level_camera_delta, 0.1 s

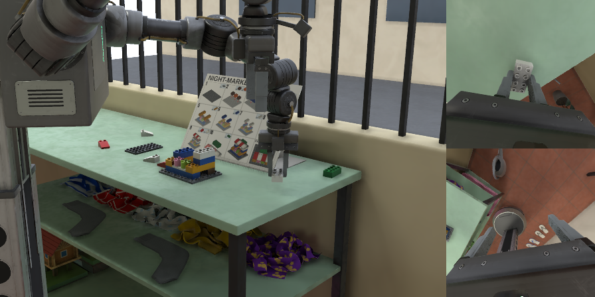R 62 197 1031, 0 100 0, 9 0 -100, 110. L 157 504 1514, 0 100 0, 99 0 -14, 31. Base. Camera 560, 0 27 96, 100 0 0

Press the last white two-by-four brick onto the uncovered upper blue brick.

R500500500 L499460500500500500469 B500500500
